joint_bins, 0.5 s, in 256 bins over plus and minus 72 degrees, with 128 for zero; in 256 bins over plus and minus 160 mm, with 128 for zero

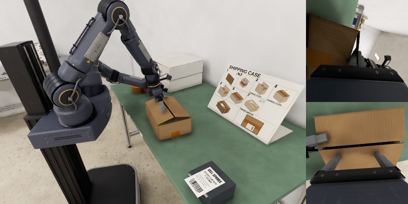R joints -33 54 -7 103 -35 27 50, 448 7 132, 16 3 -99, 16 -99 0, 110. L joints 73 106 70 90 -29 45 1, 495 106 119, 30 -95 -3, 23 4 97, 3. Torso joints 585. Base. Camera 356 -847 621, 6 88 -48, 99 -11 -9

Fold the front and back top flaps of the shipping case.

128 128 128 128 127 128 129 255 126 124 126 129 132 126 135 0 128 128 128 128
